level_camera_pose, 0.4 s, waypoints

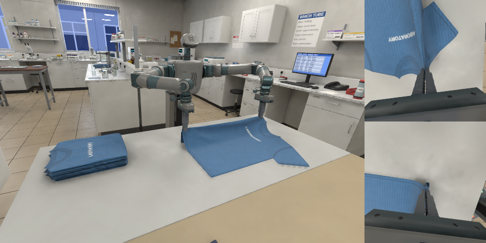R 33 448 964, 2 100 -4, -42 4 91, 4. L 599 448 1229, 2 100 -4, -42 5 91, 4. Base. Camera 555, 1 38 92, 100 -4 0
R508612491502600496458504591004 L650612557502600496458505591004 B500500500

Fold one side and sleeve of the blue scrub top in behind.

R512598484504600491458510590004 L653598550505600491458510590004
